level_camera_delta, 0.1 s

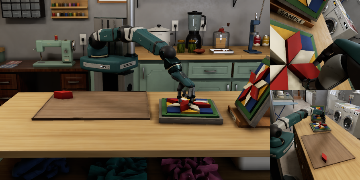R 223 434 1328, -7 99 -9, 68 -1 -73, 22, tips 15 21 125, 15 72 125, 6 44 70. Base. Camera 506, 0 27 96, 100 1 0

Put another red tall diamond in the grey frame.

R500506500500500500485t500505499i500496499m500500500 B500500500
